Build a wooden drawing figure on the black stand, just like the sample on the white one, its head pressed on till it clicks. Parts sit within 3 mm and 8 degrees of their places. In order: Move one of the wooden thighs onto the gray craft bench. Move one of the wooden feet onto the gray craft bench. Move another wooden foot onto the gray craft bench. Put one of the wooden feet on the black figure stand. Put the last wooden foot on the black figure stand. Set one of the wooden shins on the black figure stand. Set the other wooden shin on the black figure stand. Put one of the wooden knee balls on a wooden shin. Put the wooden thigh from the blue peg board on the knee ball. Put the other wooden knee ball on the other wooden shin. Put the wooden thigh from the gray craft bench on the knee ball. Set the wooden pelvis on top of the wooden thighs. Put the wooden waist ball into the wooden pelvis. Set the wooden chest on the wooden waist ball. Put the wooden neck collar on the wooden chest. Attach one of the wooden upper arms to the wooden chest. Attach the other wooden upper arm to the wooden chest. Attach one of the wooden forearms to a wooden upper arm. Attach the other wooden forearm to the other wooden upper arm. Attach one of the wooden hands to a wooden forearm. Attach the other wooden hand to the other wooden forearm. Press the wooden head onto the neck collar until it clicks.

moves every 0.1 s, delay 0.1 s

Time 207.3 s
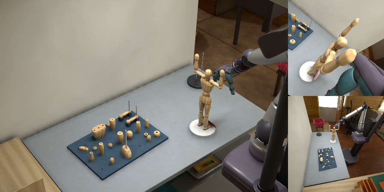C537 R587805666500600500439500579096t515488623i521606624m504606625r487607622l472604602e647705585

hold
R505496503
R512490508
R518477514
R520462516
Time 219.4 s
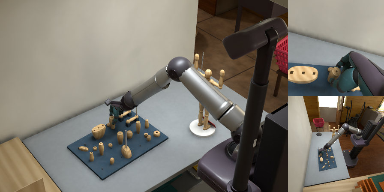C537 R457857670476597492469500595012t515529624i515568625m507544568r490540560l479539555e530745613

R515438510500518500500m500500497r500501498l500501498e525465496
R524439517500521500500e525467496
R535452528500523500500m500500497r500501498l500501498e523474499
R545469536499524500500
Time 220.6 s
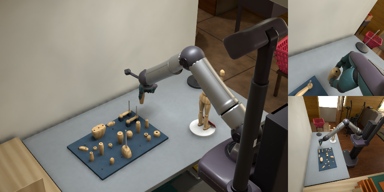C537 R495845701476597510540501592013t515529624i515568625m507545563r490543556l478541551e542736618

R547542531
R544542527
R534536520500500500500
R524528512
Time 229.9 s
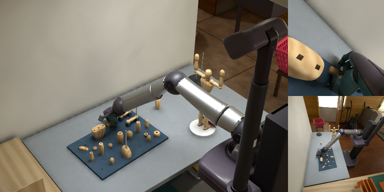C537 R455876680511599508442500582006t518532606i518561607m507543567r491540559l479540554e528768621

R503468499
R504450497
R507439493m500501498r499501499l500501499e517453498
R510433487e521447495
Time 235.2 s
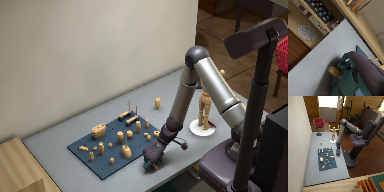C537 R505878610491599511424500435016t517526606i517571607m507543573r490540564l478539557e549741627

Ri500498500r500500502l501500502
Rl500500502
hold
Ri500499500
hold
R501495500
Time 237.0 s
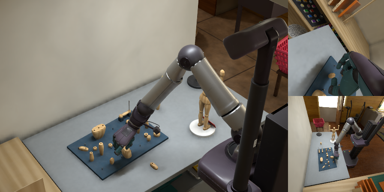C537 R469852609482597516432500426015t517526606i517568608m507543574r490541566l479539560e539726604

R437495521503495504500
R439499526503495504500e472536501
R441504531503495504500
R444509535503495505500
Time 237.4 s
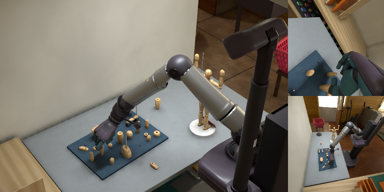C537 R447850616478596518437500422015t517526606i517568608m507543574r490541566l479539560e529735601

R448515538503495505500
R453523537503495505500
R460533535503495505500
R470539528503496504500
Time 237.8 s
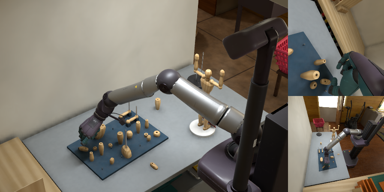C537 R429856628473594519442500419015t517526606i517568608m507543574r490541566l479539560e520754604

R483538518502497503500
R492530509
R498517503
hold
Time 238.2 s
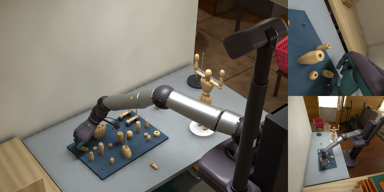C537 R423868634470593520444500417015t517526606i517568608m507543574r490541566l479539560e516775607

hold
hold
R502506500t500499500i500502500
R502512500
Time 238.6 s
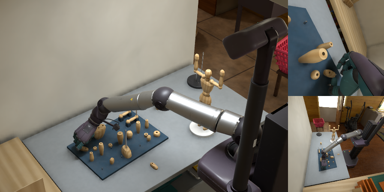C537 R423869635469593520444500417015t517526606i517568608m507543574r490541566l479539560e516777607

R502517500
R502517500
R502512500
R502506500501500501500
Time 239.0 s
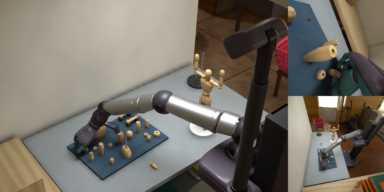C537 R423875635469593520444500417016t517525606i517569608m507543574r490541566l479539560e516782608

hold
hold
hold
Rt500505500i500496501
hold
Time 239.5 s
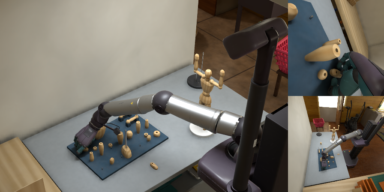C537 R423875635468592521444500417016t517525606i517569607m507543574r490541566l479539560e516782608

Ri500496501
Ri500496500
Rt500501500i500495500
Rt500501500
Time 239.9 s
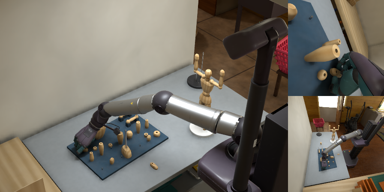C537 R423875634468592521444500417010t517530606i517566607m507543574r490541566l479539560e516782608

R502501500t500502500i500496501
Rt500499500i500499500
Rt500502499i500498499m500500498r500500498l500500498
Rt501504498i501496498m500500497r500500497l500500497
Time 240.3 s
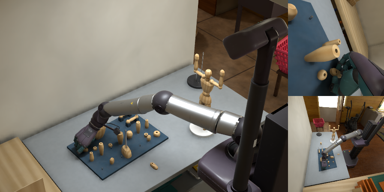C537 R423875634468593521444500417008t517530606i518563607m507543574r490541566l479539560e516782608

Rm500500497
Rt501504499i501495499m500500497r500500497l501500497
Rt500504499m500500497r500500497
Rm500500497l501501498
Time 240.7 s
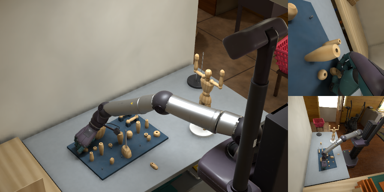C537 R423875635468593521444500417007t518532605i518563607m507543570r490540563l479539556e516782608

R502499500i501495499m500500497r500500497l500500498
R502490500m500500497l500500498
R503477500500499500500e502481502
R505458496500497500500m500500497r499501497l500501498e503463501
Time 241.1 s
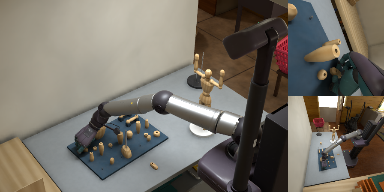C537 R423875635469593521444500417006t518532606i518562608m507543566r491540559l479539553e516782608

R510444490500494500500t499502500i500496499m500501498r499501498l500501499e506448500
R519442478500491500500t499501500i500497499m500501500r499502500l500501500
R529449467500489500500i500496498m500501502r500501501l500501501
R538466456500489500500t500503499
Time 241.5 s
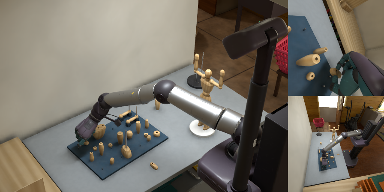C537 R425860632467592520449500414007t518531606i518562608m507544564r490541558l479540552e518766607

R544482449499489500500i501495497
R547499445499489499500t500504498m500500499r500501499l500500499
R547510445499489499500t500505498i501494497m500500498r500501498e514470495
R546520446500489499500l500501499e511481499
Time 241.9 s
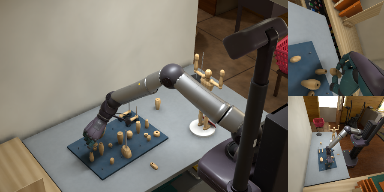C537 R438851616465592515460500408007t517531606i518562608m507545566r490542558l478541553e524746604

R545526448500489500500t500504499i501495498m500500498l500501499
R544531449500488500500
R542535452500489500500t500502499i500497498m500500501l501500500
R539539454499489500500m500500502r500499501l501499502
